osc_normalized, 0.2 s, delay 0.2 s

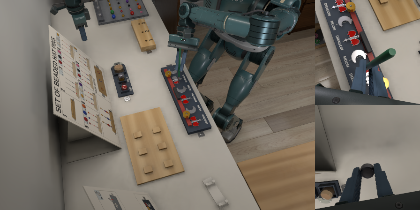R 564 -390 119, 1 0 -100, -41 -91 0, 24. L 421 34 102, 52 26 -81, 46 -89 0, 7. Base. Camera 1025 534 843, -43 -45 -78, -70 72 -3

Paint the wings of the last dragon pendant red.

[0.000, 0.000, 0.000, 0.000, 0.000, 0.000, 0.68, 0.015, -0.010, 0.000, 0.000, 0.000, 0.000, 0.99, 0.000, 0.000, 0.000]
